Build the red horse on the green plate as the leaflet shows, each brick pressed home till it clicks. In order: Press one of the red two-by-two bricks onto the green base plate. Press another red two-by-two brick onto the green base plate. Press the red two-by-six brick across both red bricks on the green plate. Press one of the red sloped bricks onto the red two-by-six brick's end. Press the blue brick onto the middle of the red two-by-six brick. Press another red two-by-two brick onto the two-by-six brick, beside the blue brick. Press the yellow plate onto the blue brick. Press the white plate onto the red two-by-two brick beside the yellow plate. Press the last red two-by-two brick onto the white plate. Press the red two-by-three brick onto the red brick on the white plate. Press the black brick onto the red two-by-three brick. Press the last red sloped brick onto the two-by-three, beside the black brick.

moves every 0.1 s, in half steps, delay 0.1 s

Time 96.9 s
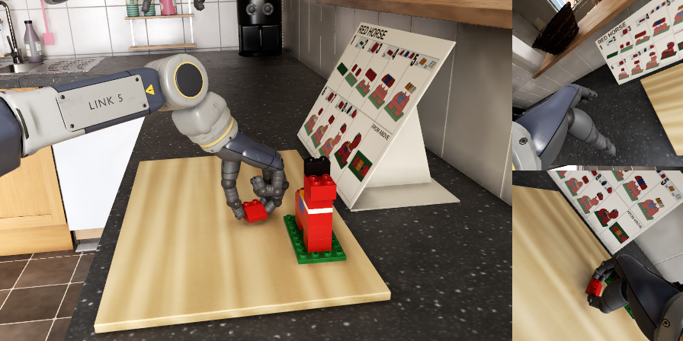C521 R496578414500600500588500547027t515526624i524568625m506568625r490541564l478539559e424533339 L455509516500600500408500461096t515512623i521394624m504394625r487393622l472396602e379493554

R528408462500516500500t503531488i498484495r500500497e522452485
R536396453500520500500t503531488i498483495m499484494r500500497l501501498e527442484
R539396450500522500500l501500498e527444490
R540408448500522500500r500500497l500500498e524448494
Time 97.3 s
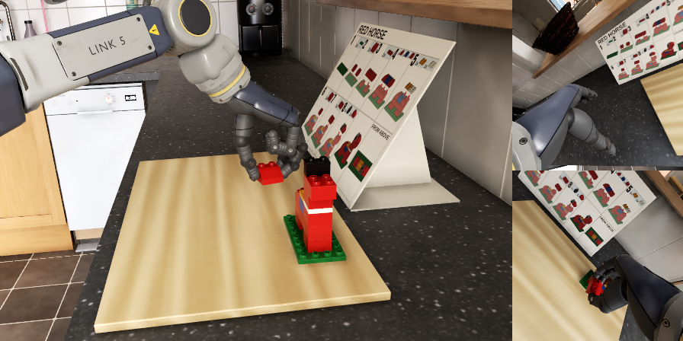C521 R504556404500600500594500534025t515527624i523568625m506568625r490541561l479540555e429522336 L455509516500600500408500461096t515512623i521394624m504394625r487393622l472396602e379493554

R542424449500522500500e521454497
R548454442500524500500r500501497l500500498e515468500
R552484435498526500500e510484502
R540500448498522500500r500501498l500501498e507494504
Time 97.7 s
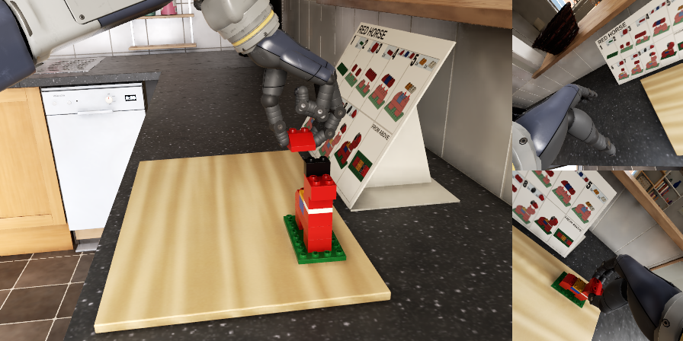C521 R515546391499600500599501516025t515527624i523568625m506568625r490541558l479540553e432515336 L455509516500600500408500461096t515512623i521394624m504394625r487393622l472396602e379493554

R522504470500512498500e503500503
R507502489500506498500e503500503
Rr499501499l500501499
hold
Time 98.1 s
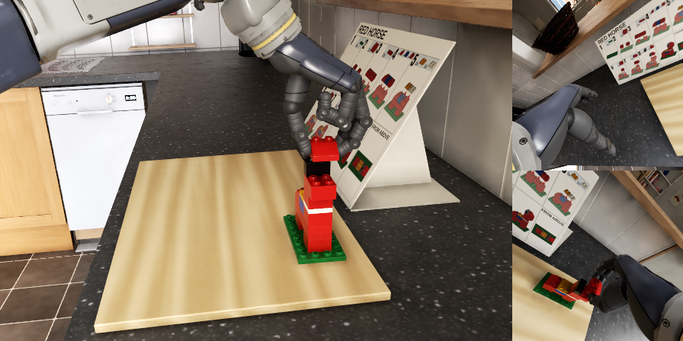C521 R518547387500600500600500509025t515527624i523568625m506568625r490542557l478541552e432514336 L455509516500600500408500461096t515512623i521394624m504394625r487393622l472396602e379493554

hold
R498500500
hold
R496502499500498500500
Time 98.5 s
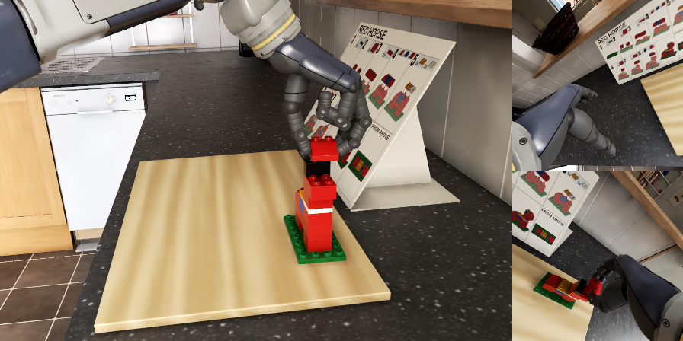C521 R518547387500600500600500509025t515527624i523568625m506568625r490542556l478542551e432514336 L455509516500600500408500461096t515512623i521394624m504394625r487393622l472396602e379493554

R495504497502496499500
R495512497504498499500
R496526499
R497530503
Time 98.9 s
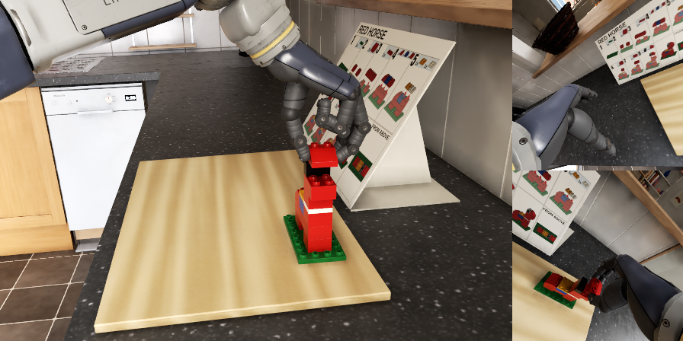C521 R517551386500600502599500511025t515527624i523568625m506568625r490542556l478542551e430517335 L455509516500600500408500461096t515512623i521394624m504394625r487393622l472396602e379493554

R497522503
R497512503
R498506501
R498506500
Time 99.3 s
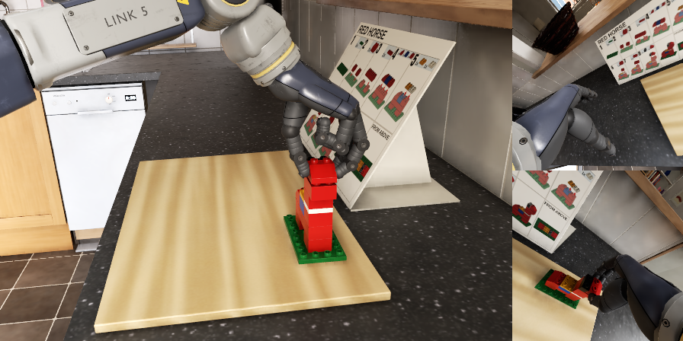C521 R518554387500600502599500511025t515527624i523568625m506567625r490542556l478542551e430519336 L455509516500600500408500461096t515512623i521394624m504394625r487393622l472396602e379493554

R496512499
R496520499
R498526500
R498524500
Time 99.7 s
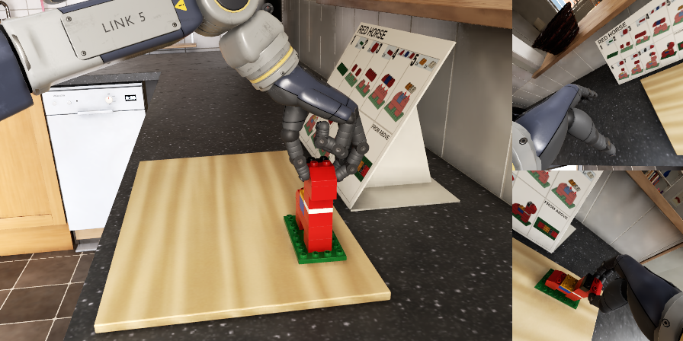C521 R518555387501600502599498511025t515527624i523567625m506567625r490542556l478542551e429521336 L455509516500600500408500461096t515512623i521394624m504394625r487393622l472396602e379493554

hold
hold
hold
R498510500t502517495i499492498m500492497e500496498
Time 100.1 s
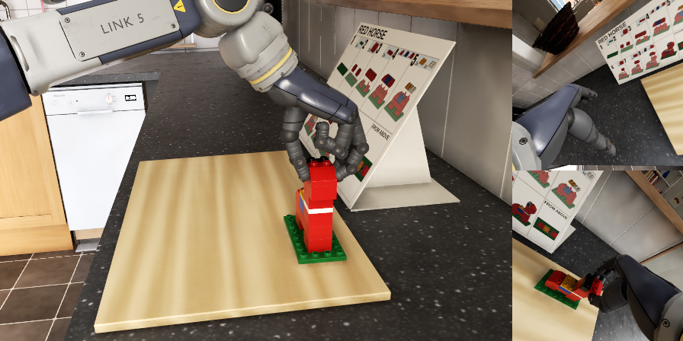C521 R518555387502600502599498511025t515527624i523567625m506567624r490542556l478542551e429521336 L455509516500600500408500461096t515512623i521394624m504394625r487393622l472396602e379493554

R498500500t500501500i500501500m500500501e503490497
R498498500t500499500i500502500m500501500
Rt500498500i500503500m500503500
Rt500498500i500504500m500504500
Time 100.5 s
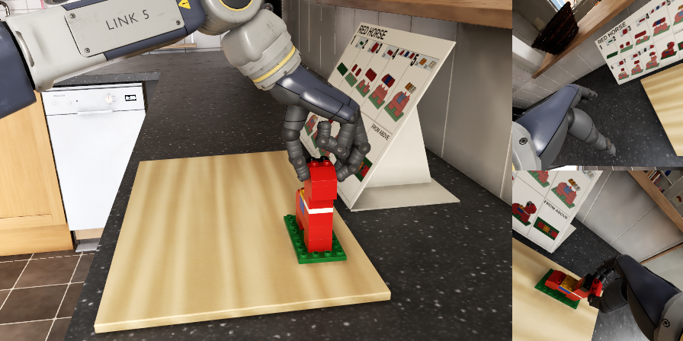C521 R518555387500600502599500511030t515524624i523570625m506569625r490542556l478542551e430519336 L455509516500600500408500461096t515512623i521394624m504394625r487393622l472396602e379493554

Rt500498500m500503500
Rt500497500i500501500m500501500r500499501l500499501
R496496499t500494500i500503500m500503500r500497503l500500503
R496480499t500488500i500510500m500511500r500499506l500499503
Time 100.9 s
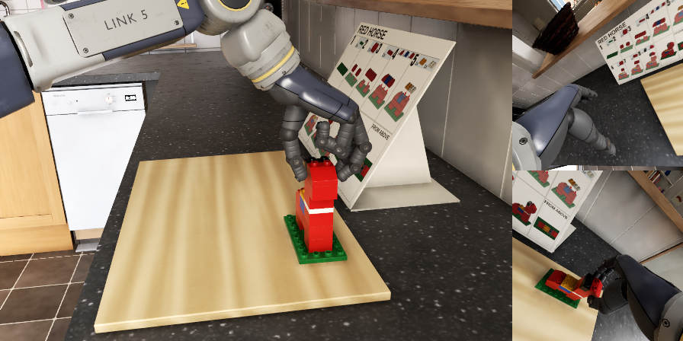C521 R517555387500600502599500511037t515521624i523573625m506572625r490541557l478541552e430519335 L455509516500600500408500461096t515512623i521394624m504394625r487393622l472396602e379493554

R493460496r500499505l501497504
R475442477i501507500l501498504
R456434454498500500500m501502500r500500502l500500503
R439434437r500500502l500501503e454472460
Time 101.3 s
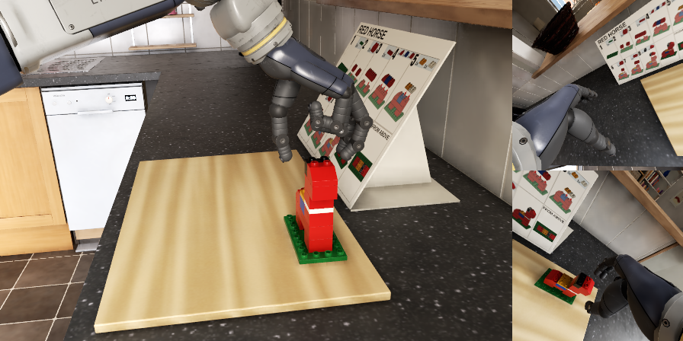C521 R513544381501600501599499511057t515511624i524583625m506583625r490540563l478539557e426515331 L455509516500600500408500461096t515512623i521394624m504394625r487393622l472396602e379493554

R435440432498500501500r500500502l501500502e445474457
R451458449r500500502l501500501e458484471
R472476470r500500502l501500501
R488490489
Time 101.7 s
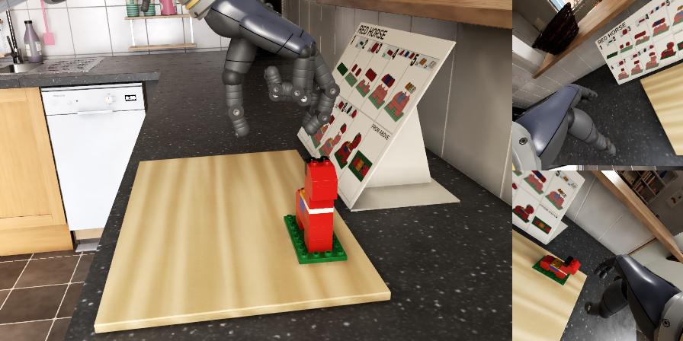C521 R502534370500600501599500511058t515510624i524583625m507583625r490540565l479539559e416512324 L455509516500600500408500461096t515512623i521394624m504394625r487393622l472396602e379493554

R496496499
hold
hold
hold
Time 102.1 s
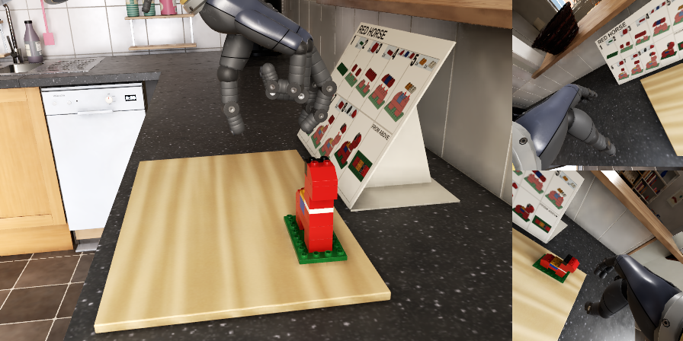C521 R502534370500600500599500511058t515510624i524583625m507583625r490540566l479539560e416511324 L455509516500600500408500461096t515512623i521394624m504394625r487393622l472396602e379493554

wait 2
R498498501
hold
R496498501
hold
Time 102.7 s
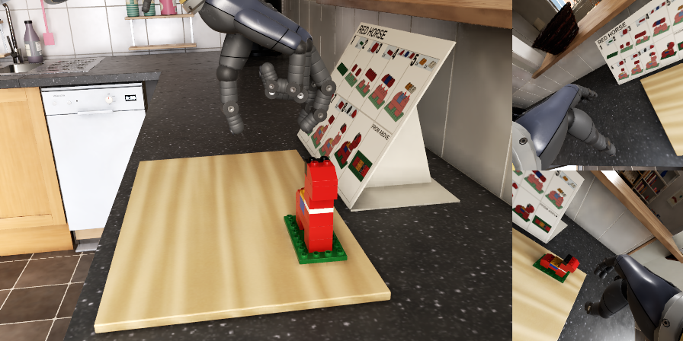C521 R502534370500600500599500511058t515510624i524583625m507583625r490540566l479539560e416511324 L455509516500600500408500461096t515512623i521394624m504394625r487393622l472396602e379493554

hold
hold
hold
hold
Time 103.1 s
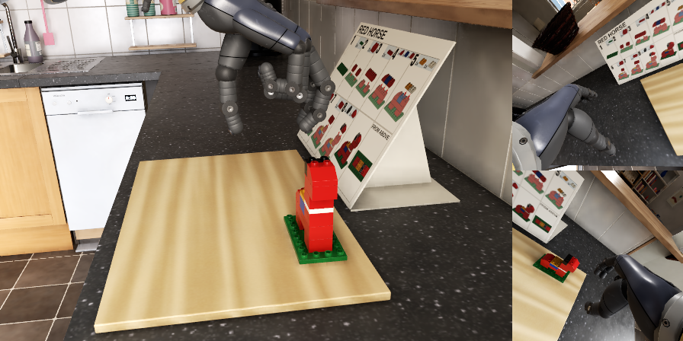C521 R502534370500600500599500511058t515510624i524583625m507583625r490540566l479539560e416511324 L455509516500600500408500461096t515512623i521394624m504394625r487393622l472396602e379493554

hold
hold
R498498501
hold
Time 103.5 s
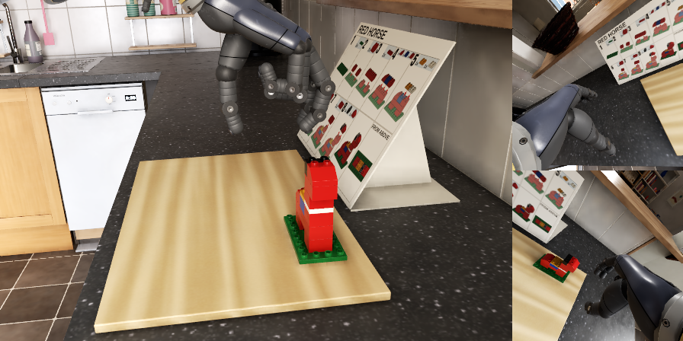C521 R502534370500600500599500511058t515510624i524583625m507583625r490540566l479539560e416511324 L455509516500600500408500461096t515512623i521394624m504394625r487393622l472396602e379493554

done
